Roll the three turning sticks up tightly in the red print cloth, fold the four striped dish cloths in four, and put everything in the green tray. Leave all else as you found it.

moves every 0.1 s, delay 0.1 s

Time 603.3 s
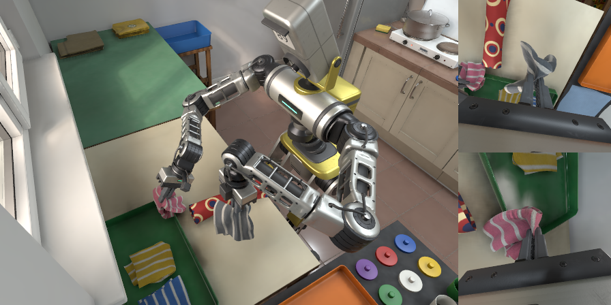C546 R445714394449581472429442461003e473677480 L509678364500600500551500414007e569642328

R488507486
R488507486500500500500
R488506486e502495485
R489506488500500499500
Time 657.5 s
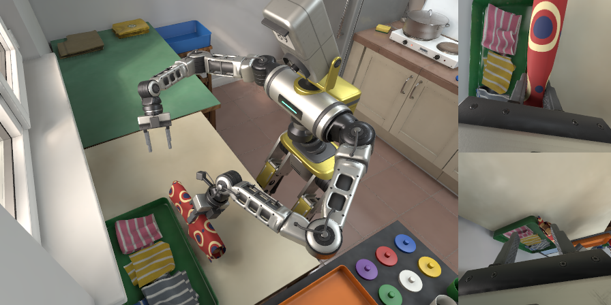C546 R442694438513584447597501524059e473655528 L475715377447585495576550542027e561669335

hold
L498499497499501501500
L494500494499501503500
L490500490499501503500
L487500487499502503500
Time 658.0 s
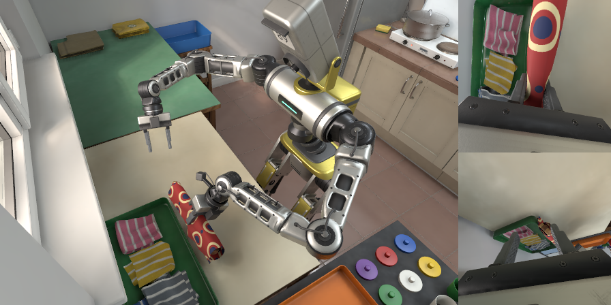C546 R442694438513584447597501524059e473655528 L473715375445583495575552541027e562669335

L485499487499502503500e498496500
L486500488499501503500
L487500489499501502500
L488500490499501501500
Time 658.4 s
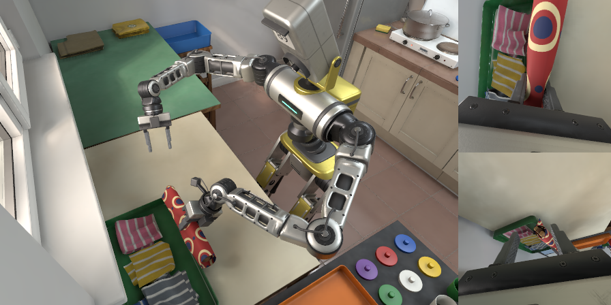C546 R442694438512584447597501524059e473655528 L467715370442581495574556538027e561668335

L488500491499500501500
L489500491
L489501492499500501500
L490501493
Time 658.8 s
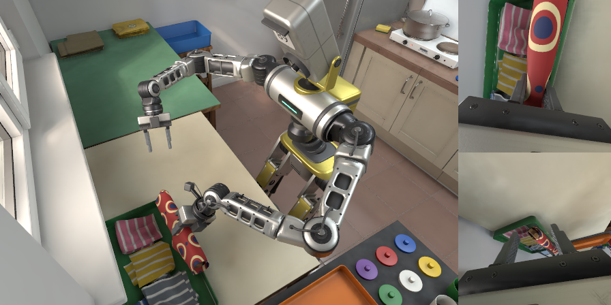C546 R442694438513584447597501524059e473655528 L462715366441581494574557537027e559668337

L492503495500500501500
L493504496
L494507496
L494509496
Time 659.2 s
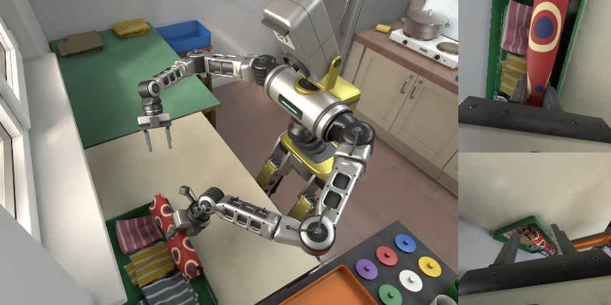C546 R442694438512584447597501524059e473655528 L458717363440580494573557537027e557669338

L495511497e496501503
L496511498
L496508498
L498505499
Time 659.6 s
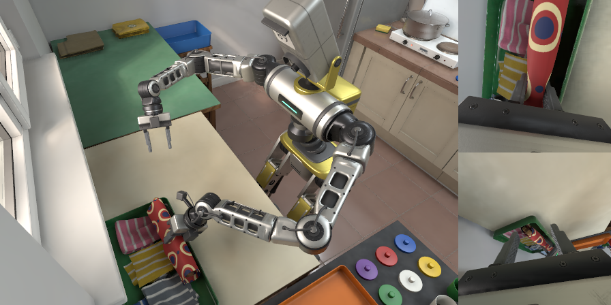C546 R442694438512584447597501524059e473655528 L456722362440580494573557537027e556670339

L499502499
L500500500
hold
hold
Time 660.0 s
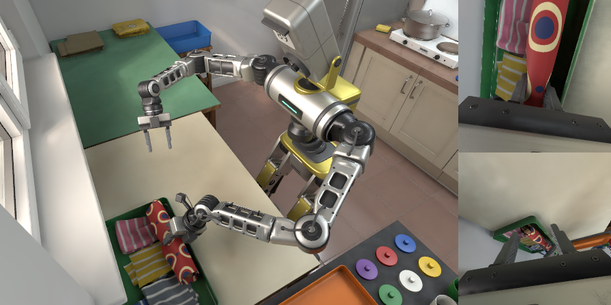C546 R442694438513584447597501524059e473655528 L456723362440580494573557537027e555671340

hold
L500501500
L499503499
L498505499
L498505499
L498504499
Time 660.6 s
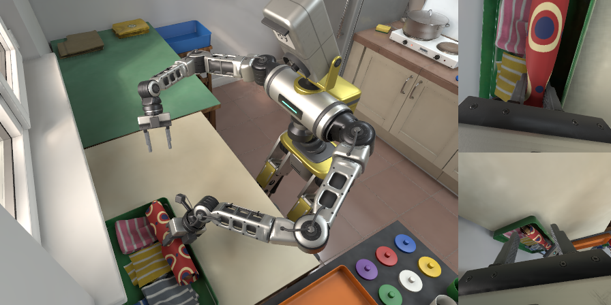C546 R442694438513584447597501524059e473655528 L455725362440580494573557537027e555671340

L498503499
hold
L500500500
hold
